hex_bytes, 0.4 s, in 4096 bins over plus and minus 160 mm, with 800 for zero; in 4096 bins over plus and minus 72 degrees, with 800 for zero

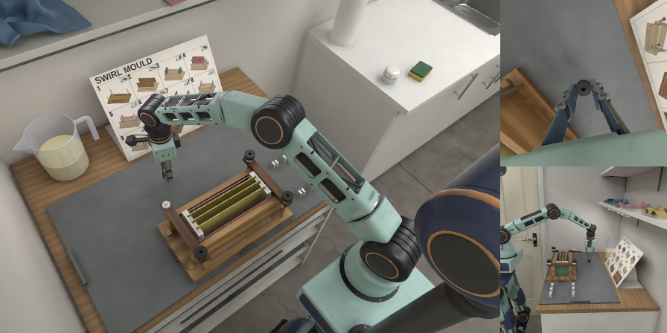R -189 979 653, 0 100 0, -37 0 93, 30. Base. Camera 1052, 6 82 57, 100 -8 0

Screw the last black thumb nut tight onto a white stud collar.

8B94FB4B580080354BFFF800800800
